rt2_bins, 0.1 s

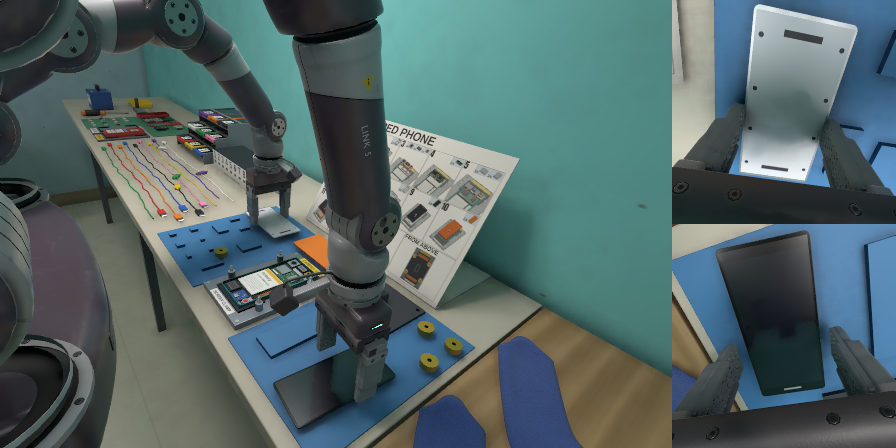R 387 -193 32, 0 0 -100, 11 99 0, 84. L 532 270 22, 0 0 -100, -100 2 0, 73. Base. Camera 137 -439 421, 58 67 -46, 78 -62 8

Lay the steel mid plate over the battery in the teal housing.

0 128 128 128 128 128 128 26 124 118 136 128 128 111 67 128 128 128
